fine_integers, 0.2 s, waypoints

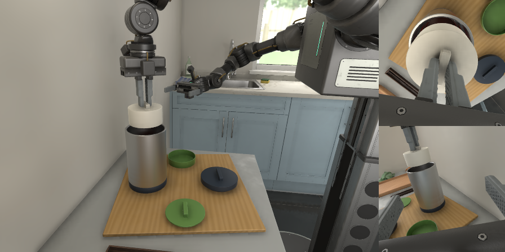R 598 -60 237, 29 96 0, 96 -29 1, 110. L 602 279 274, 0 -1 -100, -74 -67 0, 11. Camera 348 854 432, 20 -92 -34, -97 -22 3
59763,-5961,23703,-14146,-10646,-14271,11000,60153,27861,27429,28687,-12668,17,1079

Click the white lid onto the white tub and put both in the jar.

59731,-5989,23721,-14172,-10609,-14264,11000,60138,27885,25429,28690,-12664,14,0
